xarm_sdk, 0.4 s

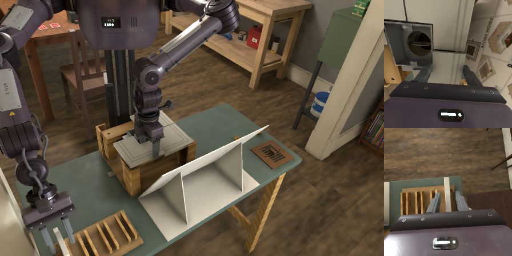R 734 -232 126, 46 18 -87, 35 -94 0, 36. L 456 40 158, 0 0 -100, 94 34 0, 76. Base. Camera 1190 -80 846, -73 27 -62, 28 96 8
right.set_servo_cartesian([733.9, -231.6, 125.6, -179.9, -29.8, 20.6])
right.set_gripper_position(281)
left.set_servo_cartesian([455.8, 40.4, 158.2, 180.0, -0.1, 110.2])
left.set_gripper_position(587)
base.move(0.0, 0.0, 0.0)

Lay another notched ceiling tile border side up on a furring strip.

right.set_servo_cartesian([737.8, -231.0, 118.1, -180.0, -30.0, 20.5])
left.set_servo_cartesian([455.4, 40.7, 157.9, 179.9, -0.1, 110.2])
left.set_gripper_position(502)
base.move(0.0, -0.1, 0.0)
